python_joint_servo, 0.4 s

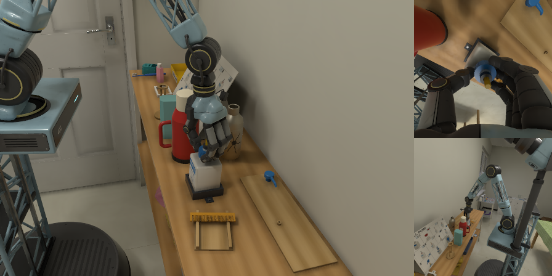R joints -4 23 -15 123 8 31 30, 591 -98 146, 5 -5 -100, 69 -72 7, 41, tips 0 -29 175, 30 20 176, 0 35 179, -30 22 177. Torso joints 495. Base. Camera 499 -932 714, 10 84 -53, 100 -9 4
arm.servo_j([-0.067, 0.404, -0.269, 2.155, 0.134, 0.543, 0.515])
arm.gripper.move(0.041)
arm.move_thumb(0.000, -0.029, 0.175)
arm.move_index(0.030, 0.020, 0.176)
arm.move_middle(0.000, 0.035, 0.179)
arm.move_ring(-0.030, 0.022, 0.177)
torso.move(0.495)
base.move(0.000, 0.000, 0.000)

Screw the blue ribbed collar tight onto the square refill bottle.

arm.servo_j([-0.253, 0.450, -0.474, 2.123, 0.235, 0.613, 1.135])
arm.gripper.move(0.026)
arm.move_thumb(0.000, -0.017, 0.172)
arm.move_index(0.030, 0.018, 0.176)
arm.move_middle(0.000, 0.016, 0.175)
arm.move_ring(-0.030, 0.021, 0.177)
